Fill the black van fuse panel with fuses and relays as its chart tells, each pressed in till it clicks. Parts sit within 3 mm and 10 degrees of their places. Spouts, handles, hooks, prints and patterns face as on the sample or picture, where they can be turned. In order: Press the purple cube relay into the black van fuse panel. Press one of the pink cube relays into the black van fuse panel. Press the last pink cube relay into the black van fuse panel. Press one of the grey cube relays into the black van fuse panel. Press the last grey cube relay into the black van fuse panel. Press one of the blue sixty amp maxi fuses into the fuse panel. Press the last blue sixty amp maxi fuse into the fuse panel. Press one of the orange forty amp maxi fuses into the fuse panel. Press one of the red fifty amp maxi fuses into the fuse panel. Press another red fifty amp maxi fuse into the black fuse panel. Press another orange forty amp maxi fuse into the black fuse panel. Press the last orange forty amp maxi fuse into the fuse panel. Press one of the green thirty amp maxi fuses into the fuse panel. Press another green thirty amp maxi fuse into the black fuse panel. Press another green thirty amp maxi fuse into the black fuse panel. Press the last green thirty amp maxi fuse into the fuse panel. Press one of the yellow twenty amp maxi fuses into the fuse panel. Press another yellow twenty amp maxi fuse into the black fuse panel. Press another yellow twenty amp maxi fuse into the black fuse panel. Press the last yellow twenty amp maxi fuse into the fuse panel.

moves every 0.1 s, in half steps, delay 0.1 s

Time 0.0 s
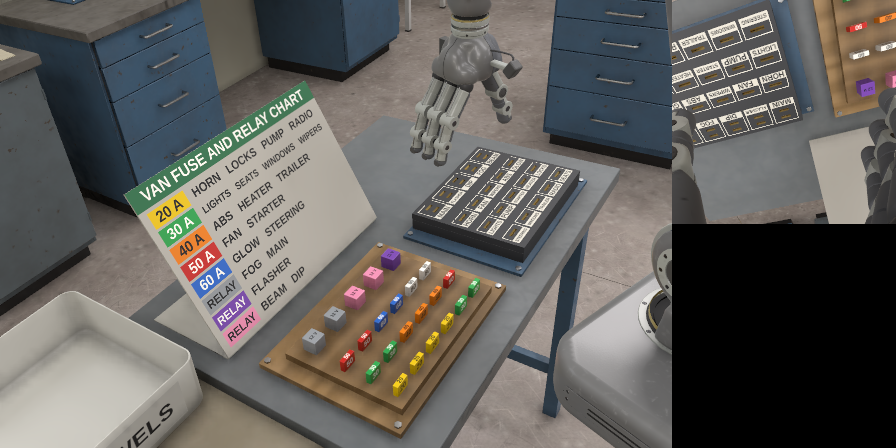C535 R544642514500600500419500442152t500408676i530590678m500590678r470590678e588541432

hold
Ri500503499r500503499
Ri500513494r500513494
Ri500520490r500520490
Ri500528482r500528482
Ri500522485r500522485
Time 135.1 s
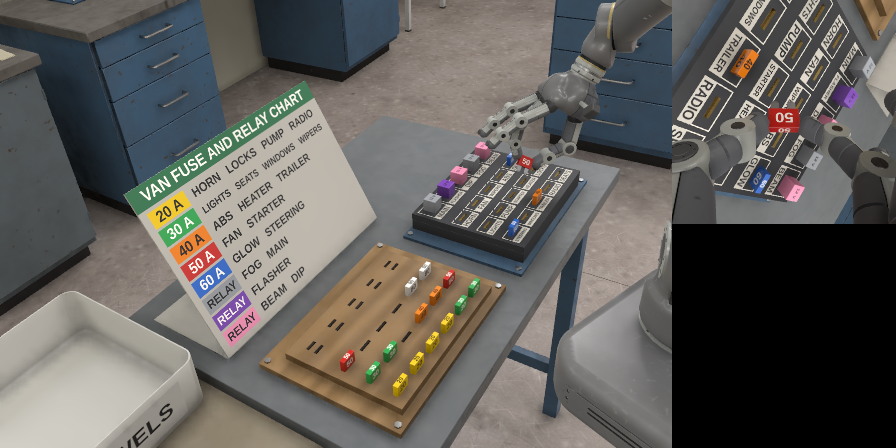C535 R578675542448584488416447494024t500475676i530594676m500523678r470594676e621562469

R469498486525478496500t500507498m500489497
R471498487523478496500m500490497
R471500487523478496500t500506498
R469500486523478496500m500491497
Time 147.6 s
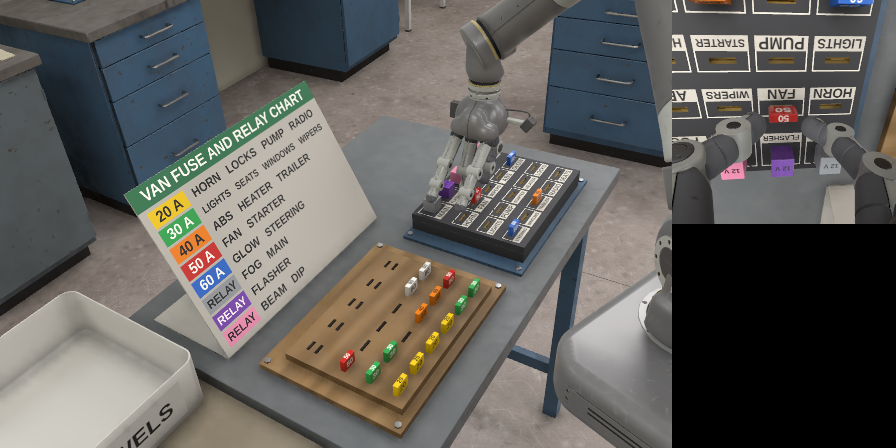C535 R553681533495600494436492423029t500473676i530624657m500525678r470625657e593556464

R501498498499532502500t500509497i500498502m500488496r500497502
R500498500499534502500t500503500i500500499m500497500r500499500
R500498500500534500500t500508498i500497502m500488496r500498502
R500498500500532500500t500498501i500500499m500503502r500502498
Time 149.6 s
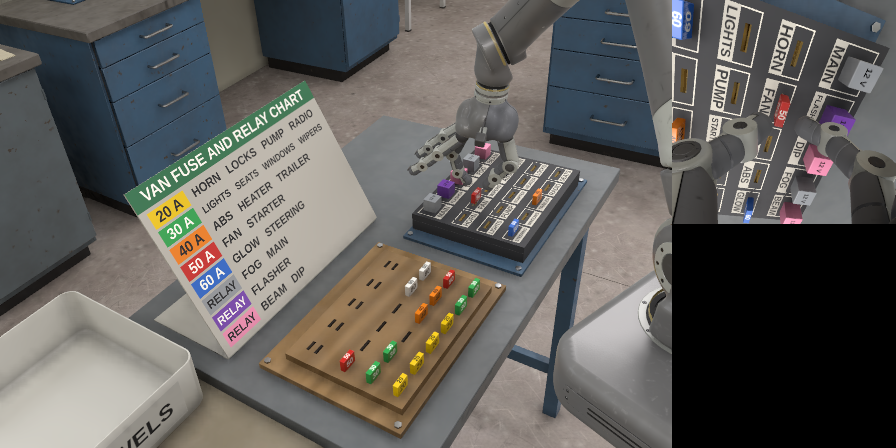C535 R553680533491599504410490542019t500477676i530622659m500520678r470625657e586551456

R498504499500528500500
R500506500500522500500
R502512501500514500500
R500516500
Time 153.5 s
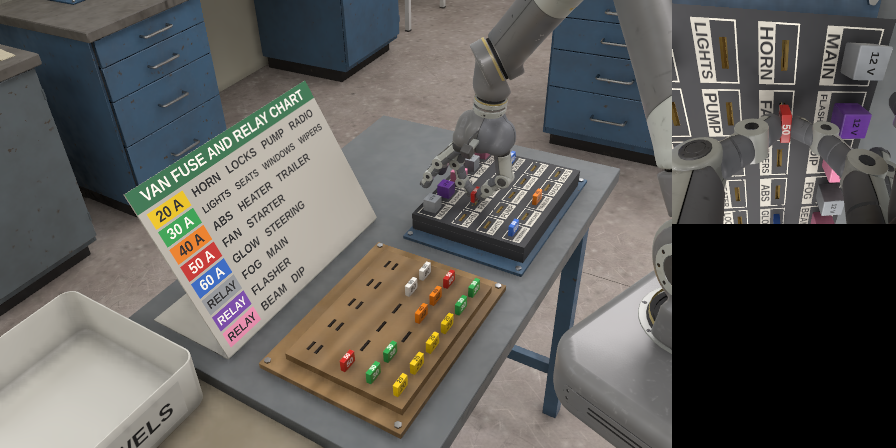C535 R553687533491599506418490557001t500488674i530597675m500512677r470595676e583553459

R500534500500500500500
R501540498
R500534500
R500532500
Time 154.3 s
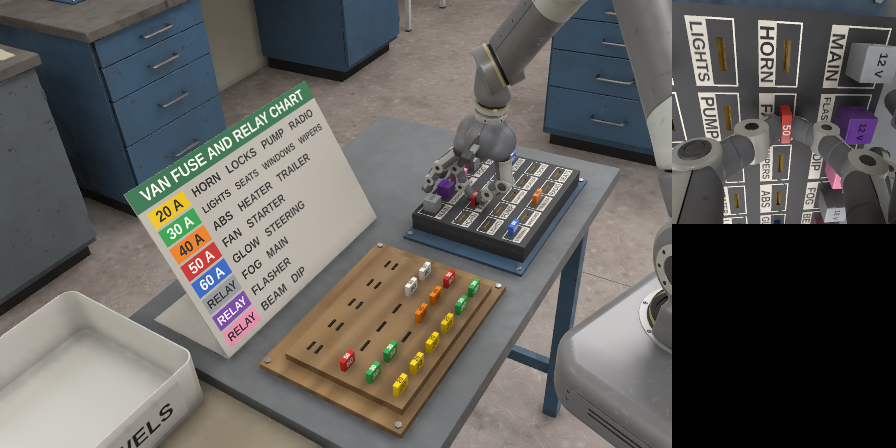C535 R553688533491599506418489557001t500488674i530595676m500512677r470595676e583554459

R500496500
hold
R500496500
hold
R500500500
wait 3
Rt500529484m500457473
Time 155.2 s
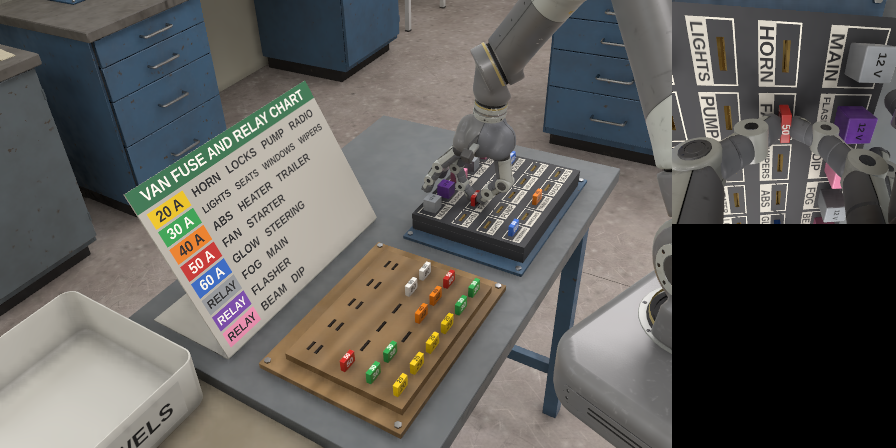C535 R553688533491599506418490557002t500487675i530595676m500513677r470595676e583554459

Rt500513494m500480491
Rt500499500m500500501
Rt500498500m500501500
Rt500497500m500502500
Rt500497499m500503499
hold
Rt500498500
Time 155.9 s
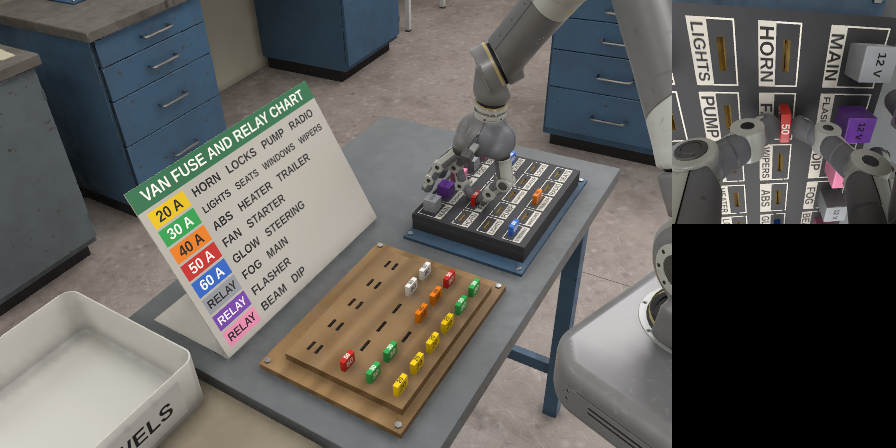C535 R553688533491599506418490557009t500484674i530595676m500516677r470595676e583554459

R500498500t500497501i500511494m500502501r500511494
R500486500t500497501i500517491m500502501r500517491
R501472498t500497501i500517491m500502501r500523485
R492454486t500497501i500516490r500517488
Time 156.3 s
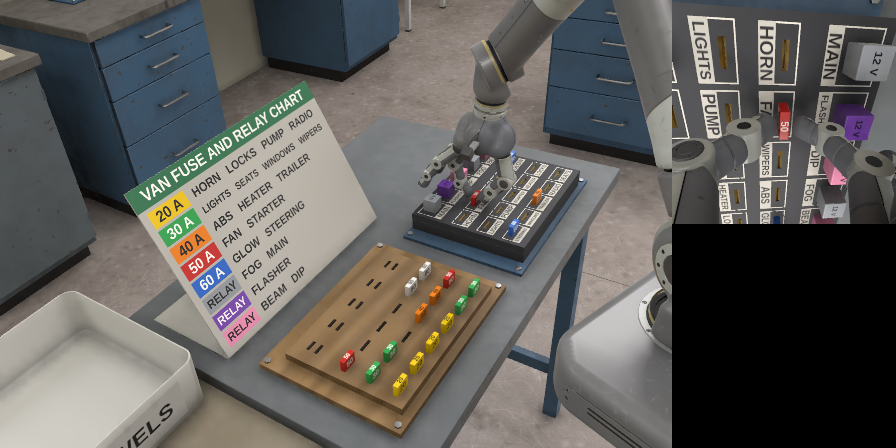C535 R553685533491599506418490557014t500481675i530609669m500518678r470610668e584552457

R481442472i500514489m500501500r500513490
R463456444i500511491m500501500r500508493
R450482422i500508494r500505496
R442496413r500503498
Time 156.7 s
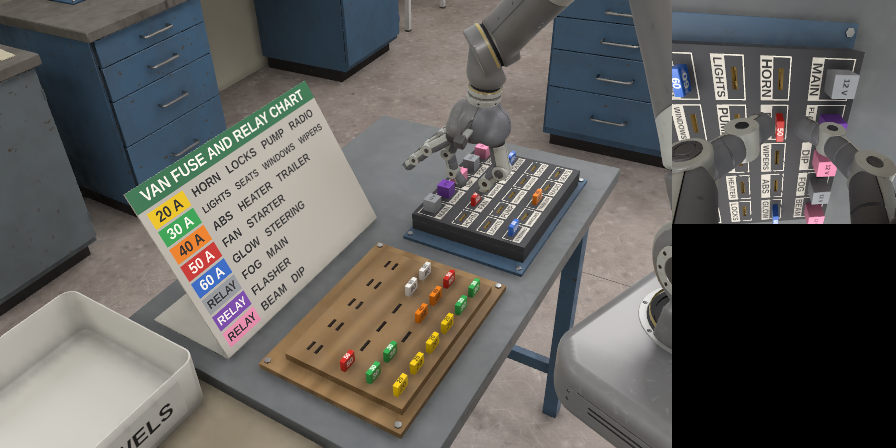C535 R545676521491599506418489557017t500479676i530623658m500519678r470623658e583546446

R442500413
R442502413
R442502413
R443500411
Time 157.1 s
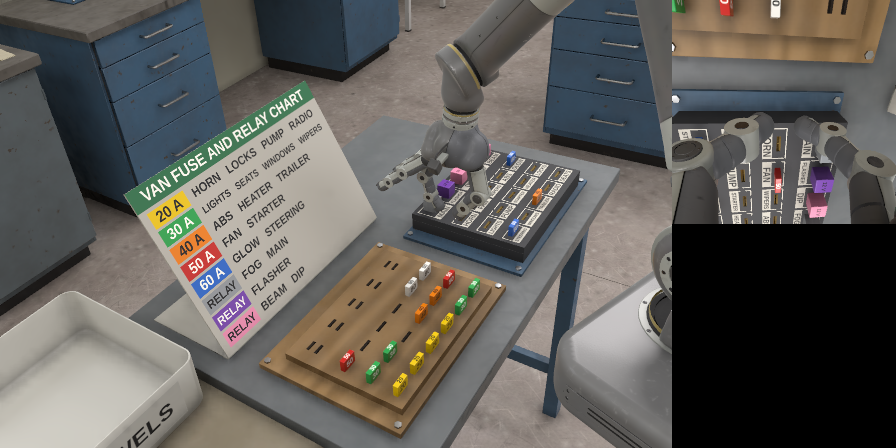C535 R532677502492599506418490557017t500479676i530625657m500519678r470625657e581543437

R443500411
R442502413
R442502413
R442500413
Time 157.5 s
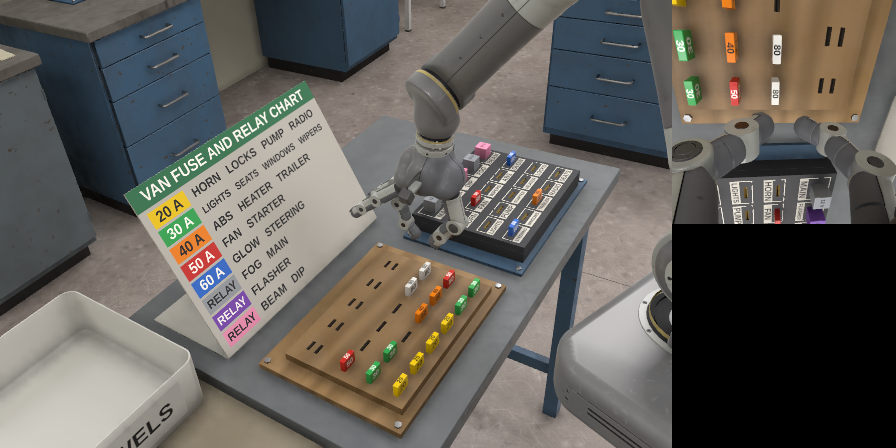C535 R519677482492599506418490557017t500479676i530625657m500519678r470625657e579541429

R443500411
R442502413
R442502413
R443500411
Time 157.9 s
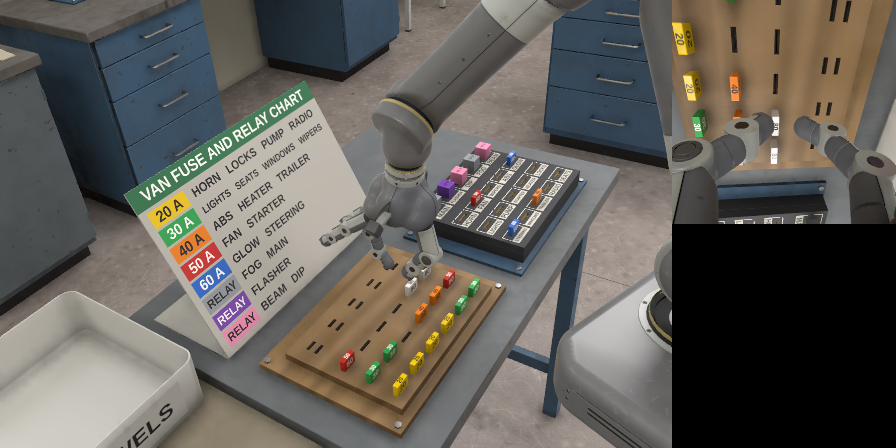C535 R506677463492599506418490557017t500479676i530625657m500519678r470625657e575541424

R443500411
R442502413
R442506413
R450520422
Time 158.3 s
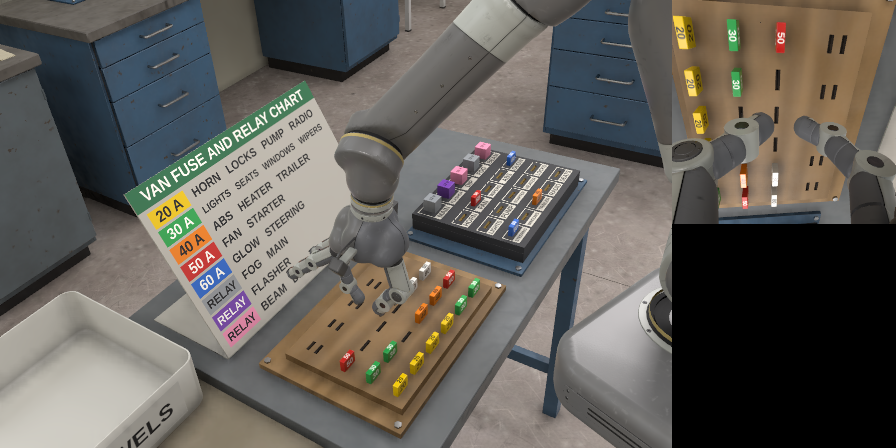C535 R493678443492599506418490557017t500479676i530625657m500519678r470624657e569542420

R456540433
R472552460
R489554483
R501544498
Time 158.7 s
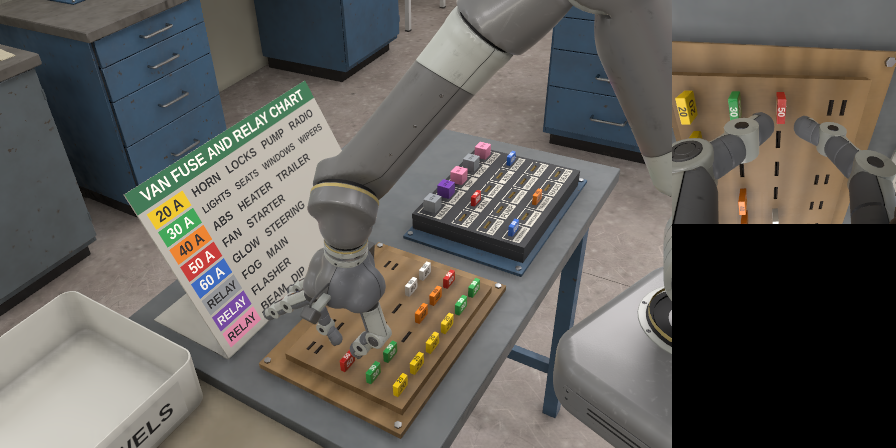C535 R486688434492600506418490557017t500479676i530625657m500519678r470625657e558547420

R502530501
R500514500
R500504500
hold
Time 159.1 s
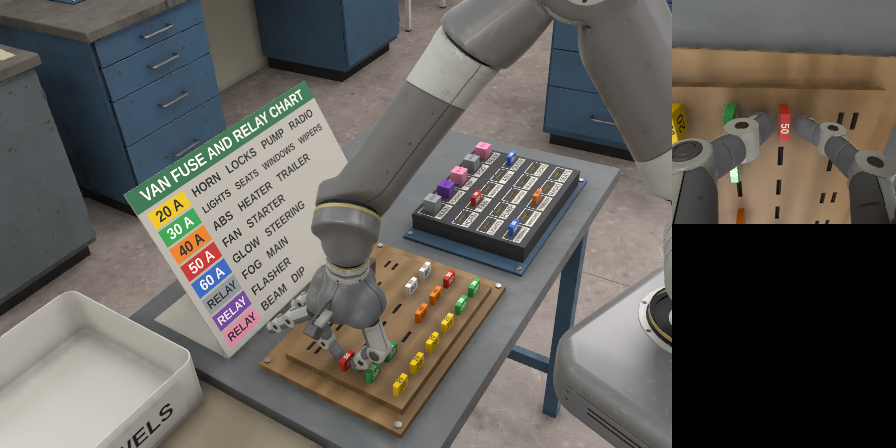C535 R486692433492599506418490557017t500479676i530625657m500519678r470624657e556548421

hold
Rt500505500m500495500
hold
hold
Rt500505500m500495500
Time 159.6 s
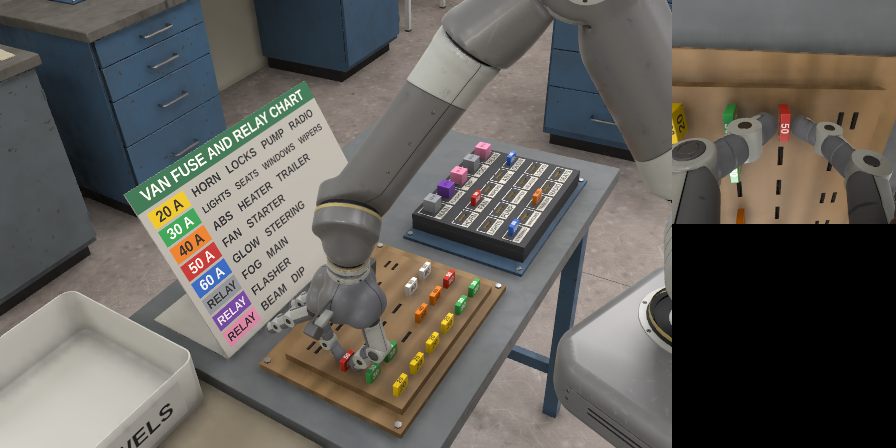C535 R486692433491599506418490557009t500483676i530625657m500515678r470624657e556548421

Rt500505500m500495500
Rm500499500
Rt500509496i500498502m500484493r500499501
Rt500522488i500494505m500465479r500496504
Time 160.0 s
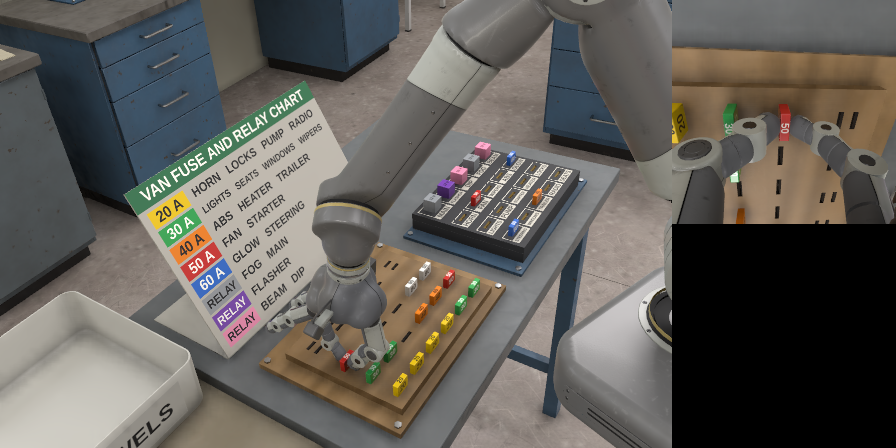C535 R486692433491599506418490557005t500485676i530624657m500514678r470624657e556548421

Rt500533480i500493506m500450464r500492507
Rt500532480i500493506m500451464r500491507
R500494500t500532480i500492506m500450464r500492506
R500480500i500492506r500492506
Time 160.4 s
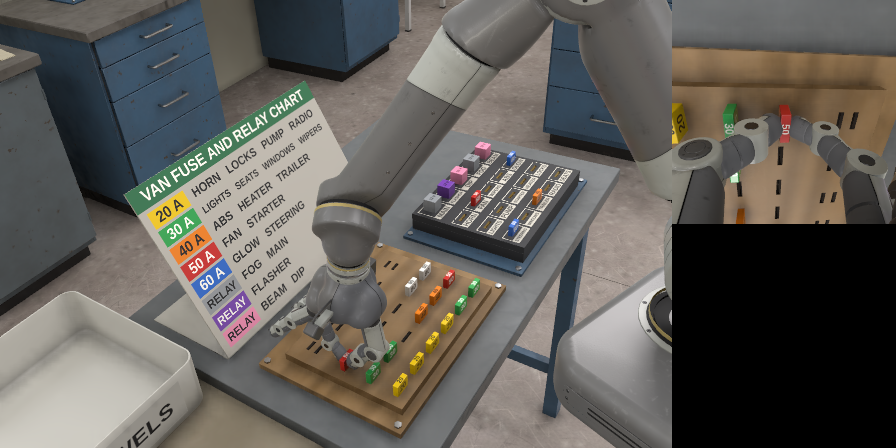C535 R486692434492599506418490557001t500488674i530617664m500512677r470615665e556548421

R501460503i500492506r500492505
R506436506t500531481i500492505r500492505
R516426521r500493504
R538436548i500497502r500492504
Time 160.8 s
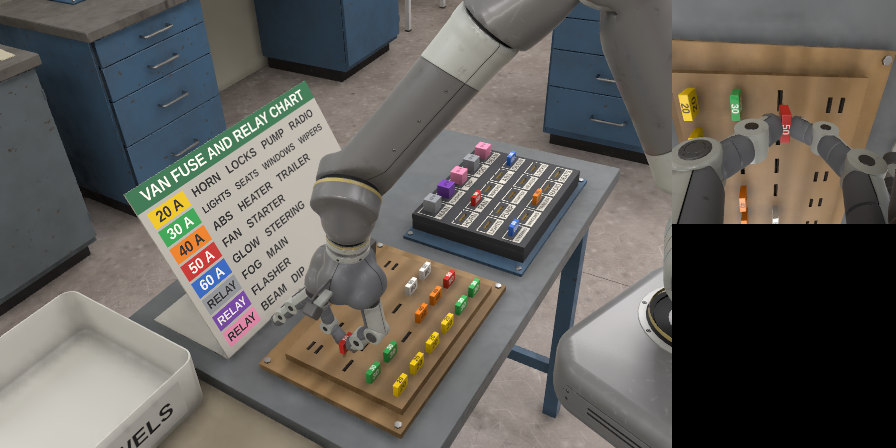C535 R488679436491599506418489557001t500488674i530606671m500512677r470606671e566543419

R556460569i500496502r500493504
R564484581i500495503r500493504
R568498582i500497502r500494503
R568500582i500497501r500496502
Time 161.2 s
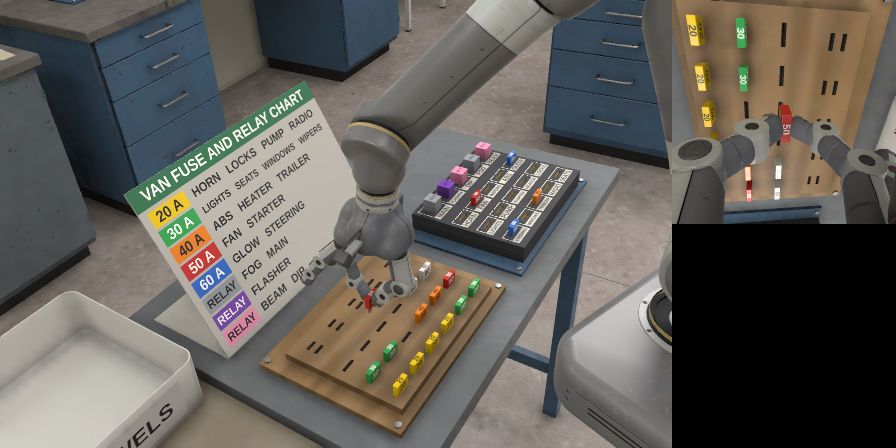C535 R502674452491599506418489557001t500488674i530602673m500513677r470598675e576540420

R567500584
R567500584i500499500r500498500
R567500584i500497501
R567500584i500496502r500499500
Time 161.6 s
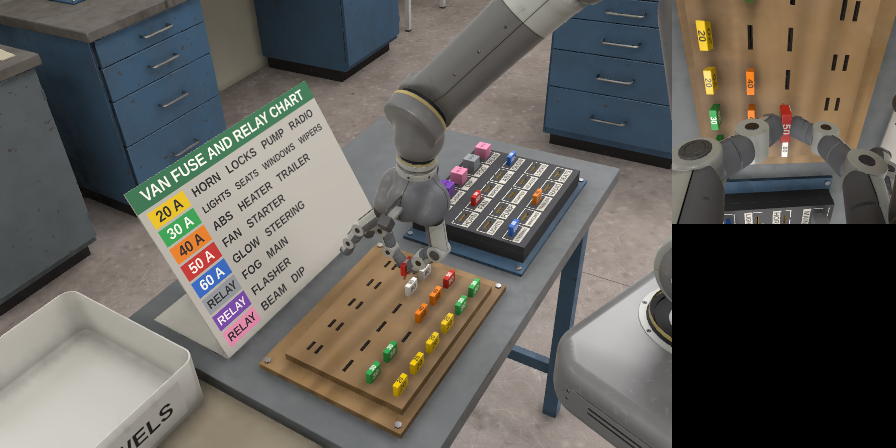C535 R517674471491599505418489557001t500488674i530600674m500513677r470595676e582539423

R568500582
R567500584i500496502
R567500584
R567502584
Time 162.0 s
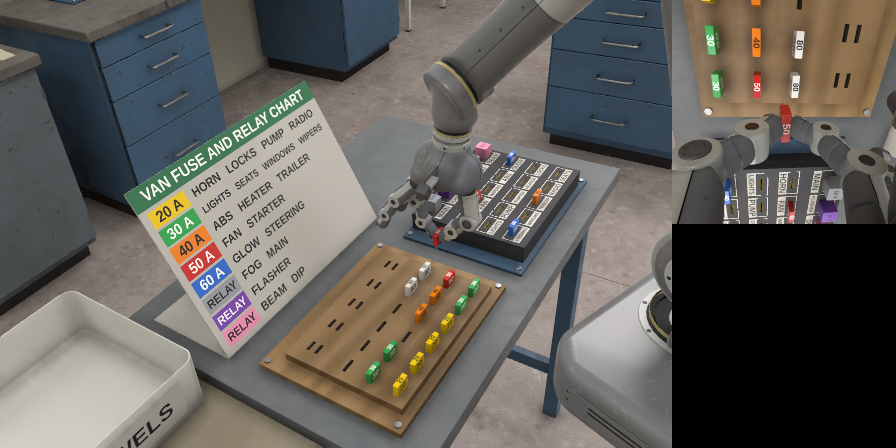C535 R532674489491599505418490557001t500488674i530595676m500513677r470595676e584540428

R567500584
R568500582
R568500582
R567500584
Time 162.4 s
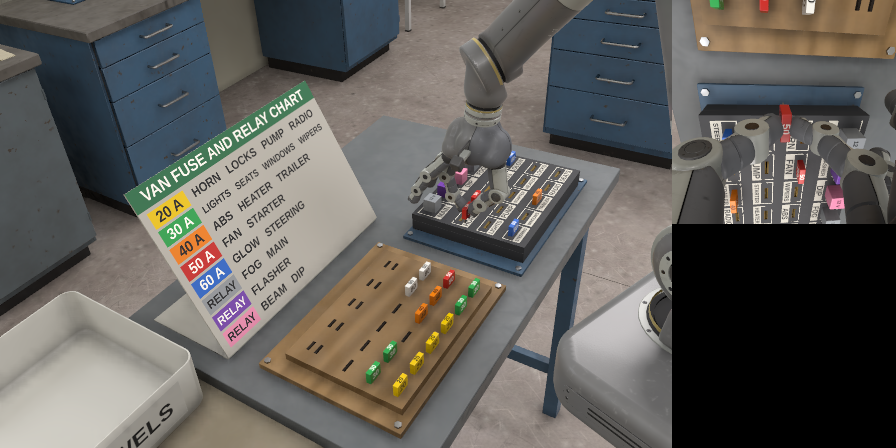C535 R548674508491599505418490557001t500488674i530595677m500513677r470595676e586542436

R567500584
R567500584
R566500582
R563504578
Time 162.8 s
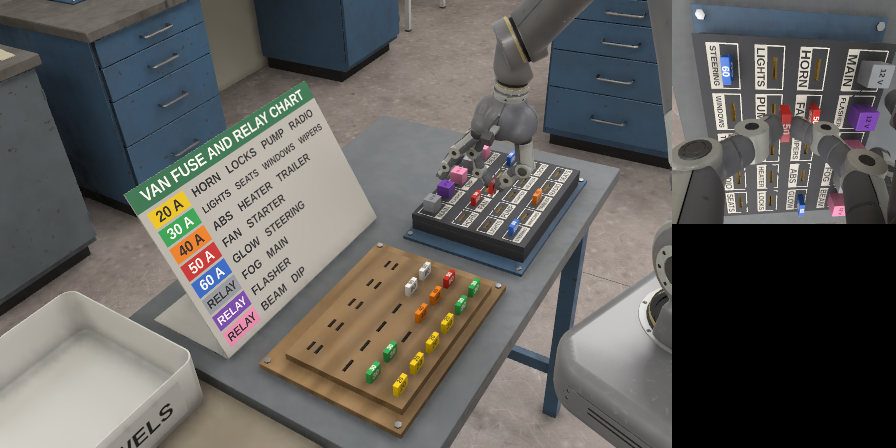C535 R563674526491599505418490557001t500488674i530595677m500513677r470595676e588545446

R553514566
R537532545
R519540524
R507534509
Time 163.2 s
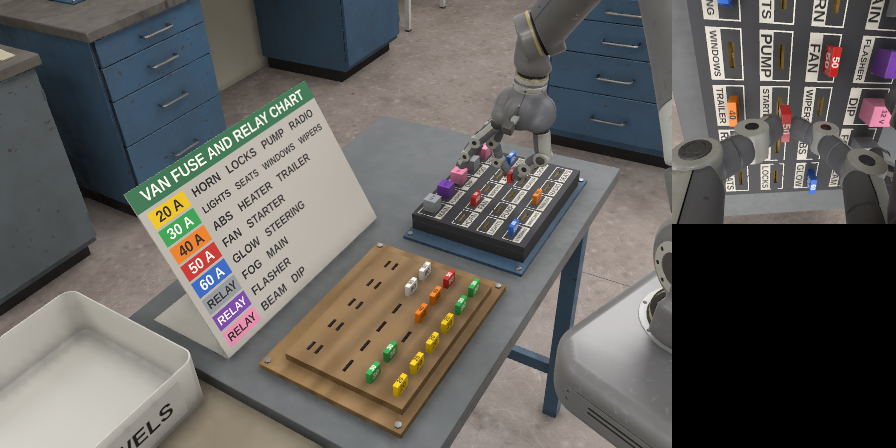C535 R572680537491599505418490557001t500488674i530595677m500513677r470595676e589551456

R500522500
R499510497
hold
hold
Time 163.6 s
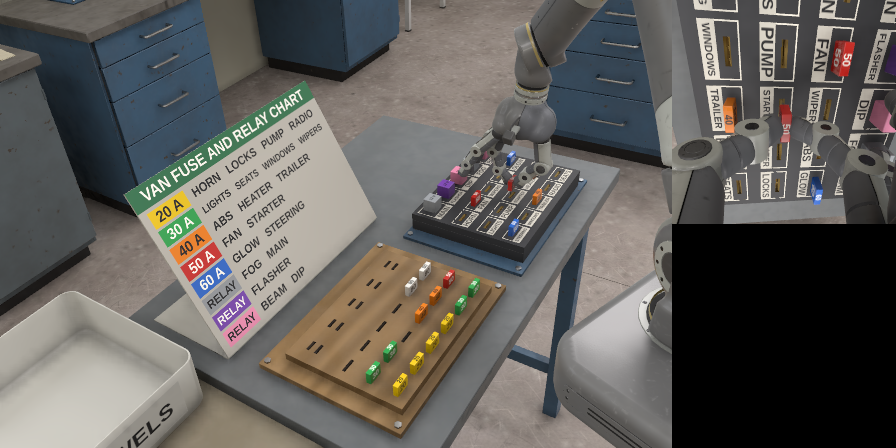C535 R572683537491599506418490557001t500488674i530595677m500513677r470595676e589551458

R500504500
R500510500
R501516498t500530483m500449463
R501518498
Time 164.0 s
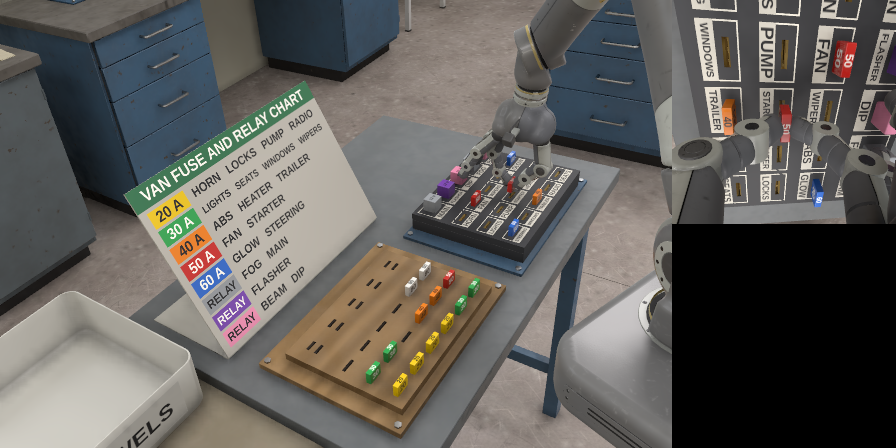C535 R572685537491599506418490557001t500488674i530595677m500513677r470595676e589552459

R500522500
R500528500
R500532500
R501534498t500531481m500450465
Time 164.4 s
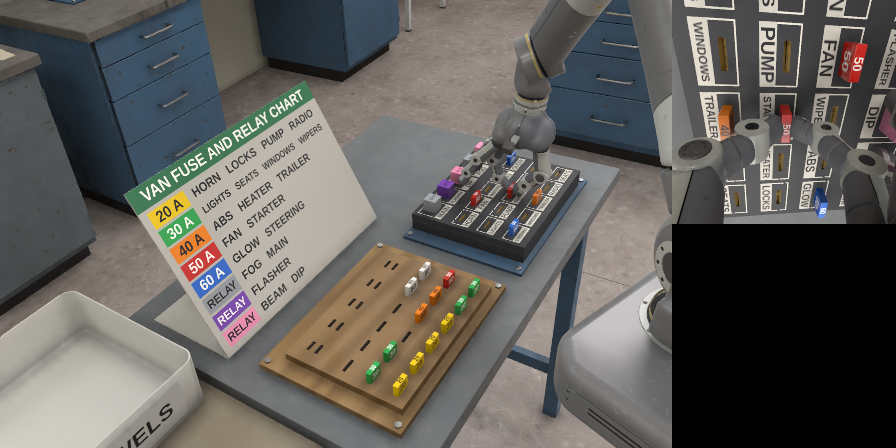C535 R572688537491599506418489557001t500488674i530595677m500513677r470595676e589553460

R498536499
R498532499
R498518499
R498504499
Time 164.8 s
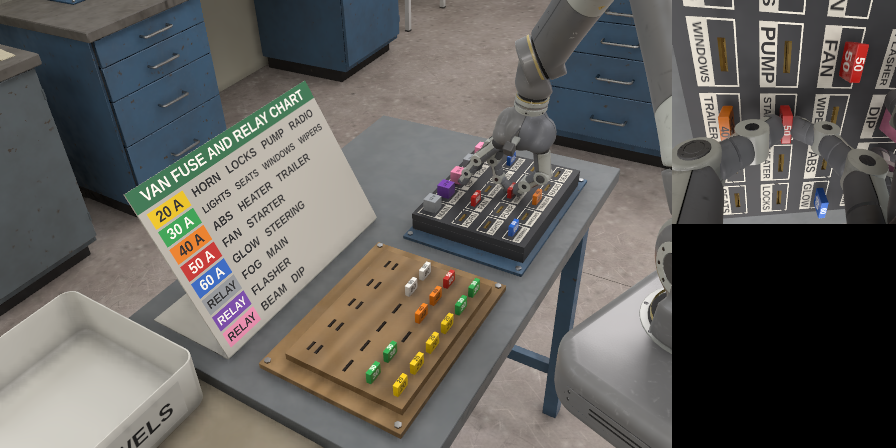C535 R572688537491599507418489557001t500489673i530595677m500513677r470595676e589553460

R498498499
R500496500
R500496500
hold
hold
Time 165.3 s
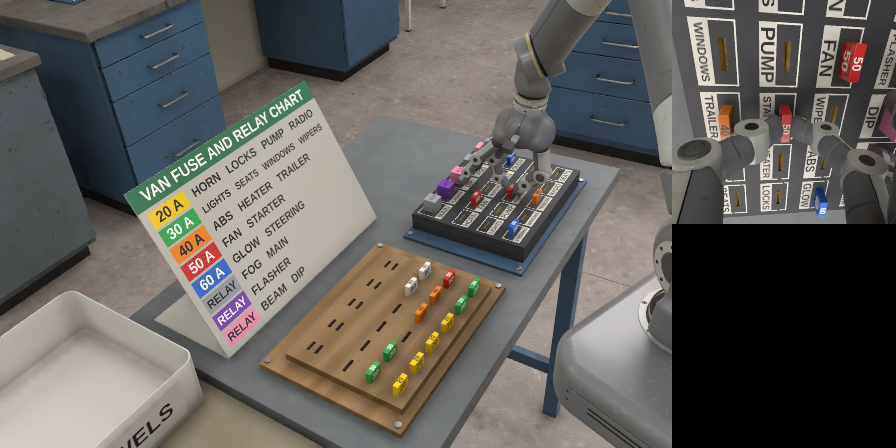C535 R572688537491599506418490557001t500488674i530595677m500513677r470595676e589553460

Rt500517492m500472486
Rt500501500m500499500
Rt500499500m500501500
Rt500498500m500502500
Rt500497499m500502499
Rt500497499m500502499
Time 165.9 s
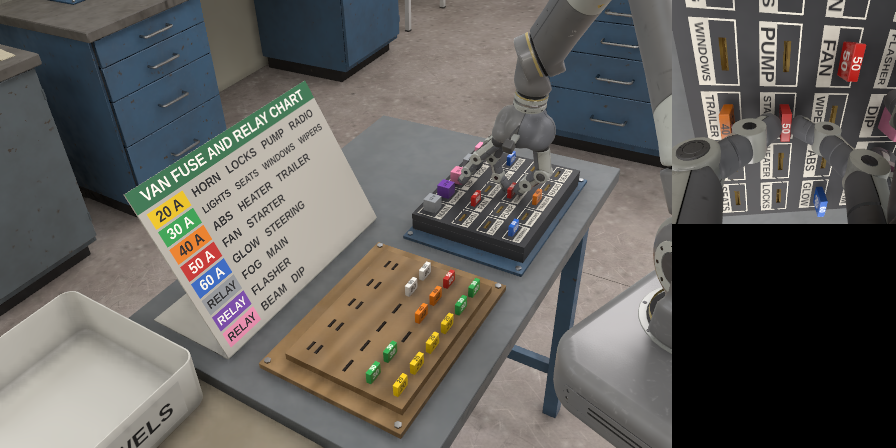C535 R572687537491599506418490557007t500485675i530595677m500516678r470595676e589553460

Rt500497499m500502499
Rt500498500i500505497m500502500r500505497
R500492500t500497501i500517491m500502500r500516492
R501478498t500497502i500517491m500502501r500517491
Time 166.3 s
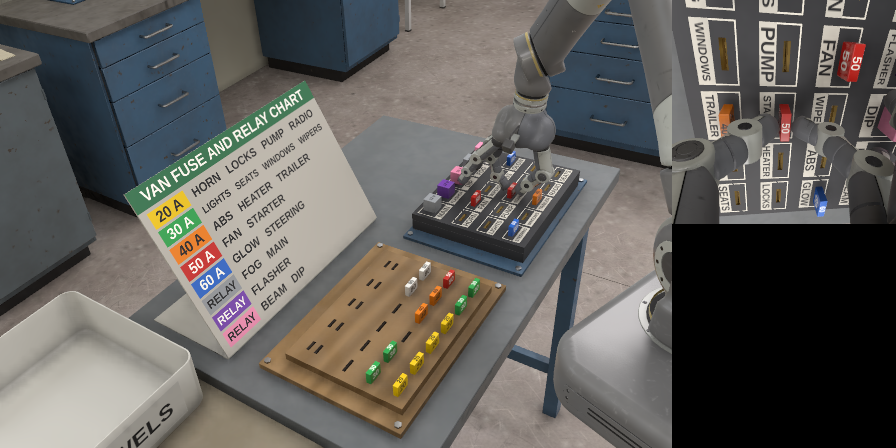C535 R572687537491599506418490557012t500482674i530597675m500518677r470597675e589553459

R493462489t500497502i500516490r500520487
R484450475t500497501i500515489r500515489
R468454454i500510492r500512491
R453476430i500509492r500507494
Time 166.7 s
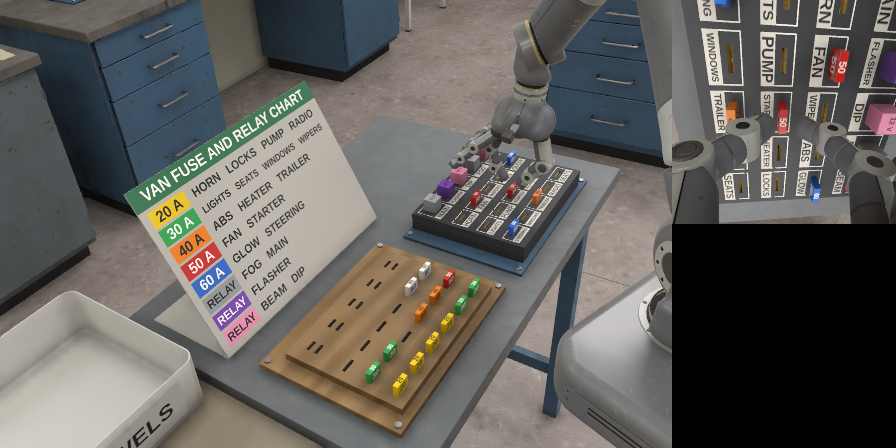C535 R569678533491599506418489557017t500479676i530618663m500519678r470619661e589547451

R445494416i500505496r500503497
R442500413
R442502413r500503497
R442502413r500503497
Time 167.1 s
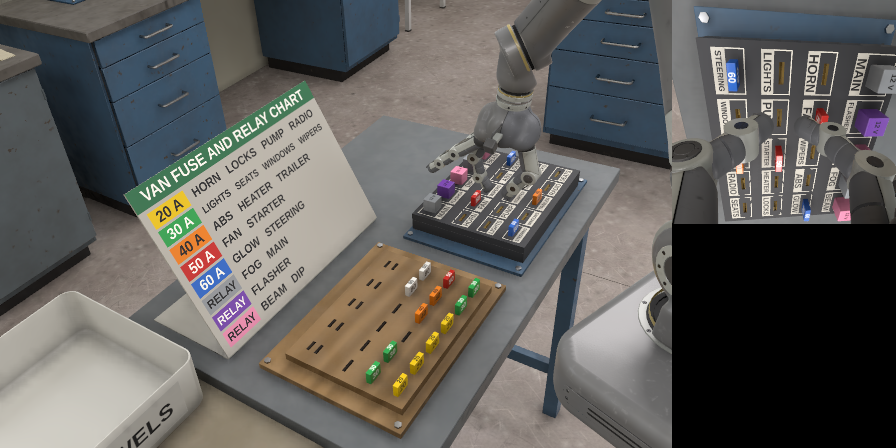C535 R557677515491599506418489557017t500479675i530625657m500519678r470620661e587542439

R442500413r500503497
R442500413
R442502413r500503497
R442502413r500506494
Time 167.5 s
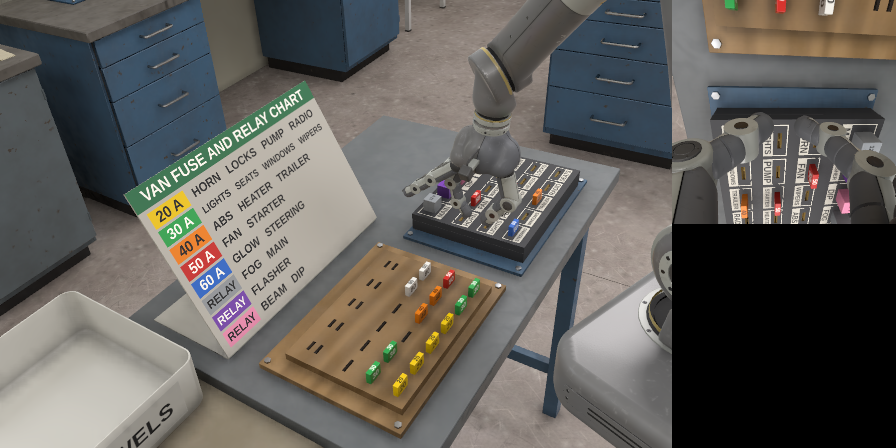C535 R544677495492599506418489557018t500478675i530625657m500519678r470618663e586540429

R442502413
R442504413
R446516421
R453536432
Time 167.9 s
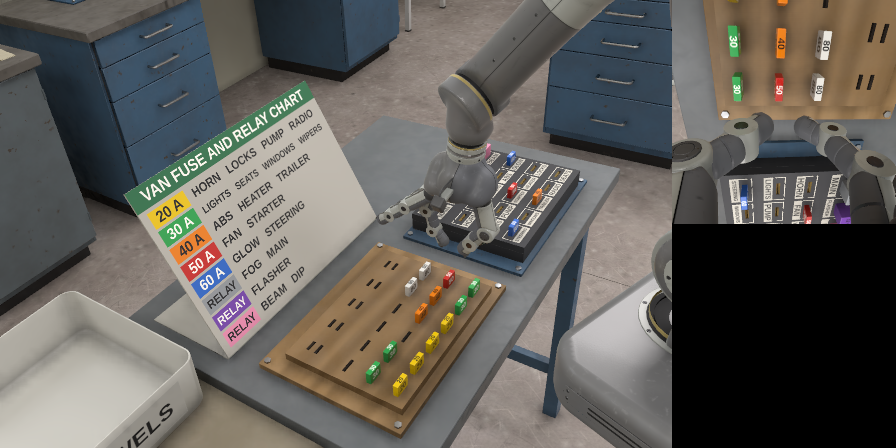C535 R531678476492599506418490557018t500478675i530625657m500519678r470619662e585539423

R469550450
R485554477
R498548495
R502536501
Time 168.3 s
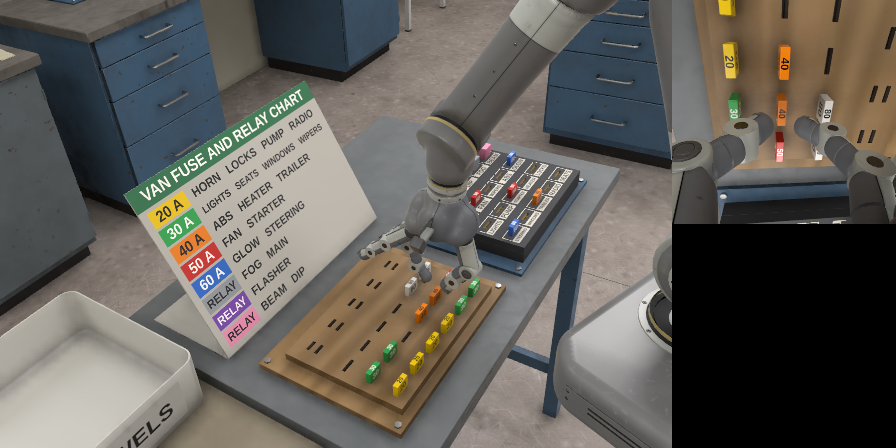C535 R525689468492599506418490557018t500478675i530625657m500519678r470619662e577541428

R500518500
R500506500
hold
hold
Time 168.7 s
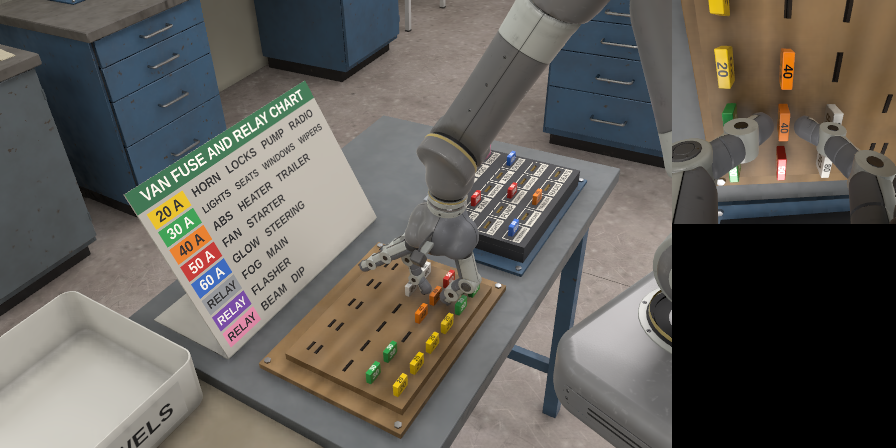C535 R525692468492599506418490557018t500478675i530625657m500519678r470619662e575542430

hold
Rt500504500m500495500
hold
Rm500495500
Rt500504500m500495500
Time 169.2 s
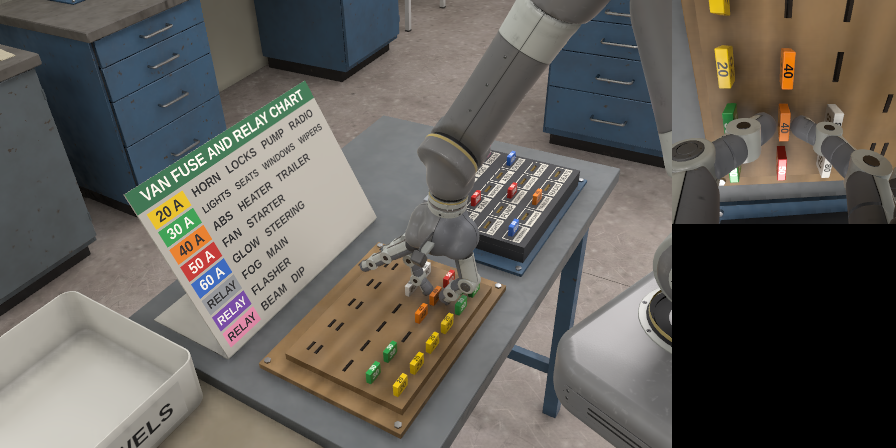C535 R525692468491599506418490557010t500482675i530625657m500515678r470619662e575542429

Rt500504500m500495500
Rm500495500
Rt500505498m500490496r500505495
Rt500518491i500497503m500470483r500503498
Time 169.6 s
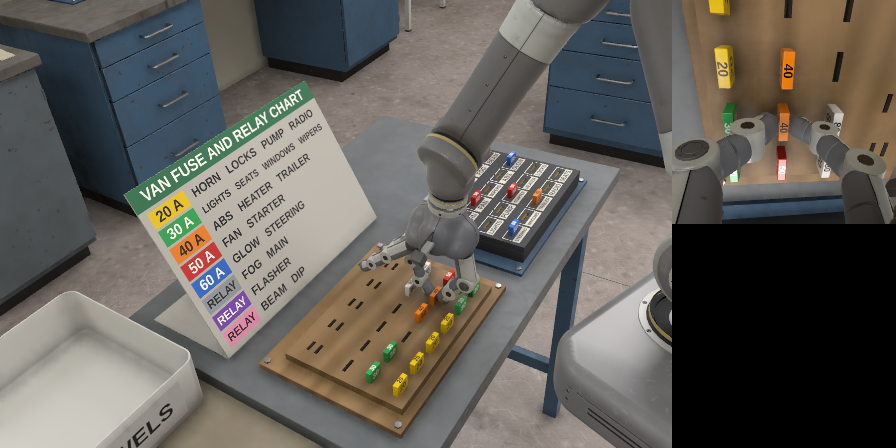C535 R525692468491599506418490557005t500484676i530625657m500512679r470619662e575542429

Rt500530483i500493506m500455468r500499501
Rt500533480i500492506m500451464r500495504
R500492500i500492506r500492506
R500478500t500532481i500492506r500492506
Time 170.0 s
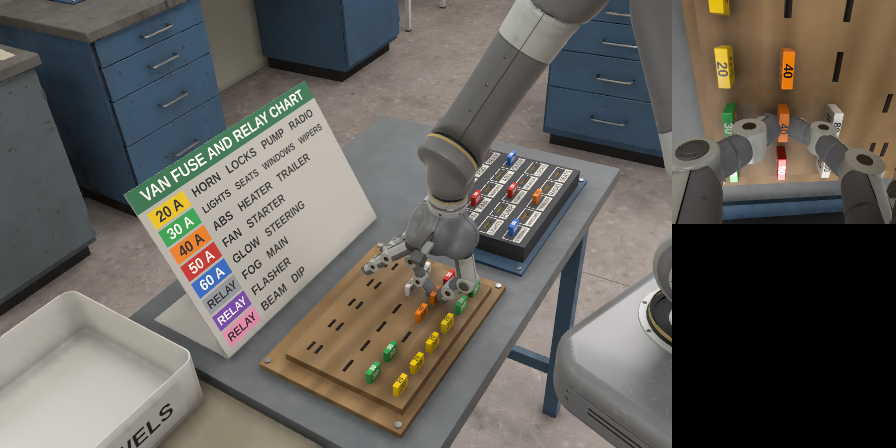C535 R525692468491599506418490557001t500486674i530616664m500511677r470615665e576542429

R503454503i500492505r500494504
R505430508i500492505r500494504
R515426529i500492505r500495503
R529442562i500492505r500494503
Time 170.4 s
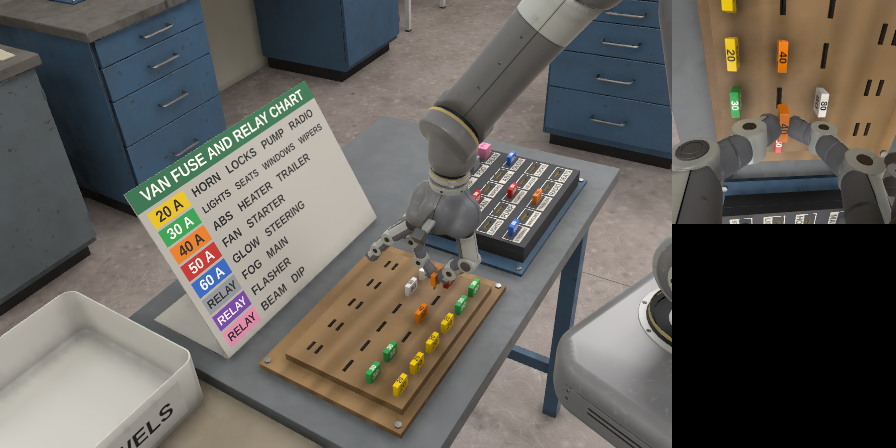C535 R526678471491599506418489557001t500486674i530607670m500511677r470608670e584538422

R541466587i500492505r500495503
R546488596i500492504r500495503
R548500596r500494503
R547502598i500496502m500451464r500496502
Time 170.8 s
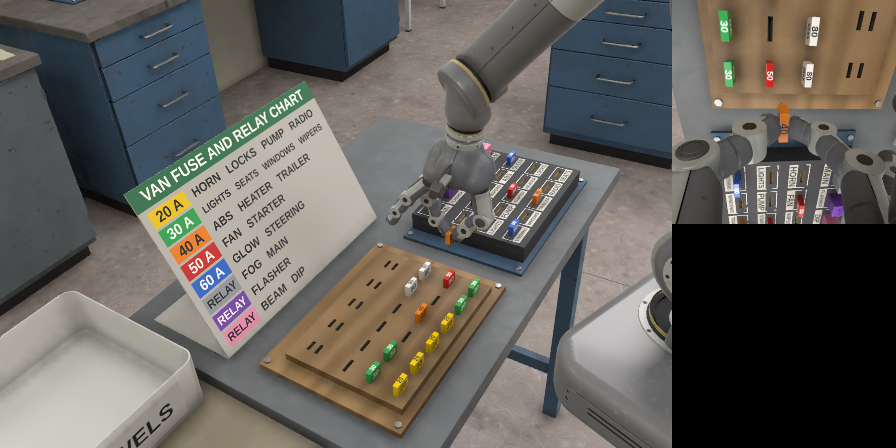C535 R536674491491599505418490557001t500486674i530598675m500511677r470602674e586539427

R547500598i500496501
R547500598i500497501r500498501
R548500596
R548500596
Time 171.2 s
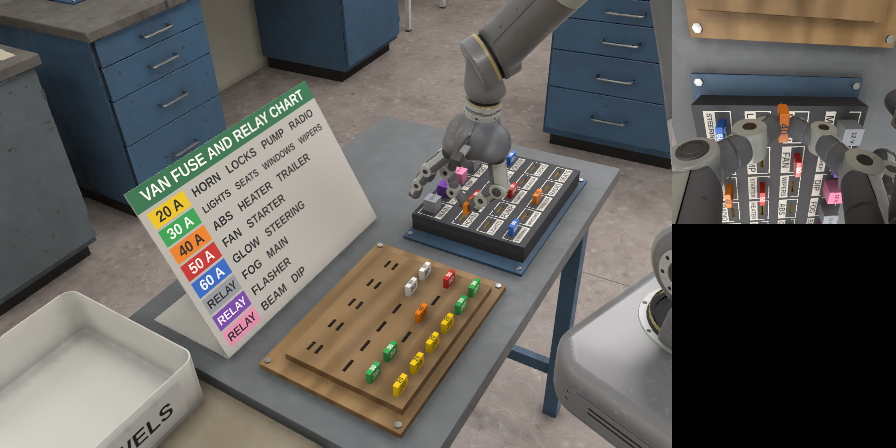C535 R547674512491599505418490557001t500486674i530594676m500511677r470598675e585543439

R549500599
R549500599
R547500598
R546500596
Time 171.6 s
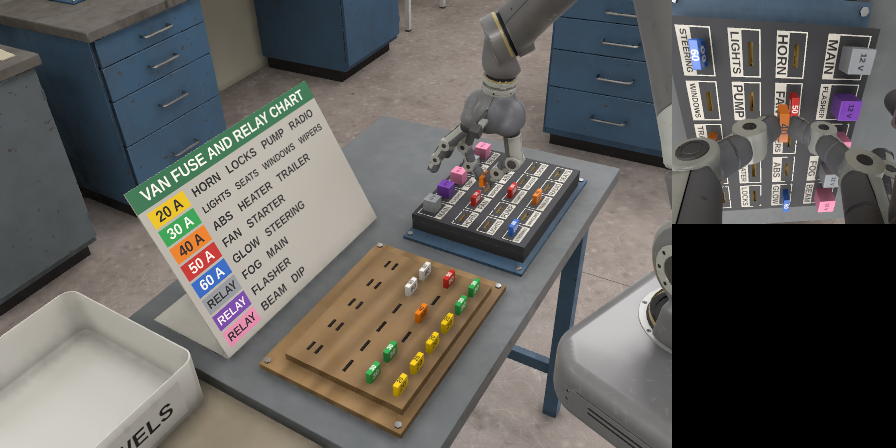C535 R558674534491600505418490557001t500486674i530594676m500511677r470598675e586549452

R547502594
R544506590
R537516575
R523534547
